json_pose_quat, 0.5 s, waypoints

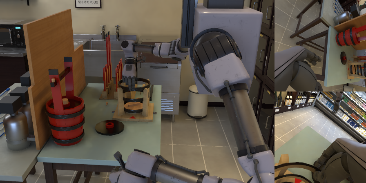R 352 -596 194, -2 -2 -100, -1 100 -2, 5, tips 15 34 124, 21 54 126, 5 54 125, -12 42 56, -28 39 51. L 278 163 214, -30 -95 -8, -72 17 67, 96, tips 15 12 123, 26 -105 124, 5 -106 125, -16 -106 122, -40 -102 103. Base. Camera 177 979 795, 9 -93 -37, -100 -9 0
{"right": {"position": [0.352, -0.596, 0.194], "rotation": [0.008, 0.005, -1.000, 0.008], "gripper": 0.005, "thumb": [0.015, 0.034, 0.124], "index": [0.021, 0.054, 0.126], "middle": [0.005, 0.054, 0.125], "ring": [-0.012, 0.042, 0.056], "little": [-0.028, 0.039, 0.051]}, "left": {"position": [0.278, 0.163, 0.214], "rotation": [0.653, 0.621, -0.395, 0.178], "gripper": 0.096, "thumb": [0.015, 0.012, 0.123], "index": [0.026, -0.105, 0.124], "middle": [0.005, -0.106, 0.125], "ring": [-0.016, -0.106, 0.122], "little": [-0.040, -0.102, 0.103]}, "base": [0.000, 0.000, 0.000]}

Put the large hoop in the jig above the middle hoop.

{"right": {"position": [0.364, -0.596, 0.242], "rotation": [0.016, -0.072, -0.997, 0.018], "gripper": 0.032, "thumb": [0.015, 0.021, 0.125], "index": [0.022, 0.071, 0.125], "middle": [0.005, 0.070, 0.125], "ring": [-0.012, 0.042, 0.064], "little": [-0.027, 0.039, 0.058]}}
